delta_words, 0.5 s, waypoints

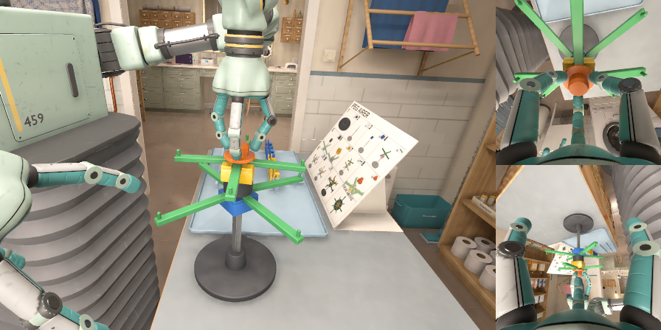R -158 204 209, 30 81 49, -53 -29 80, 142, tips 0 -82 147, 71 41 146, -71 41 146. L -6 180 460, 0 100 0, 93 0 37, 40, tips 0 28 146, 24 -14 147, -24 -14 146. Base. Camera 471, 2 43 90, 100 -5 0

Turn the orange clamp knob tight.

R right 0t500499500i500499500m500500500 L left 1 ccw 66 open 1t500500500i499500500m500500500 B500499500
